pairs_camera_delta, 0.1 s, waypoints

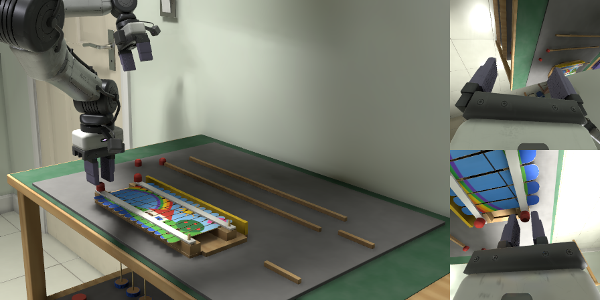R -266 56 1252, -1 96 29, -75 18 -63, 24. L -254 -255 1704, 24 97 -2, 58 -16 -80, 94. Base. Camera 492, 1 -96 -29

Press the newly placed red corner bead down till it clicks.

R: position x=+0 y=-1 z=+0 rotation rx=+0.1 ry=-0.1 rz=-0.1 grip=-24 | L: position x=+0 y=+0 z=+0 rotation rx=+0.3 ry=+0.1 rz=+0.3 | base forward=+0 left=+0 turn_left=+0.0
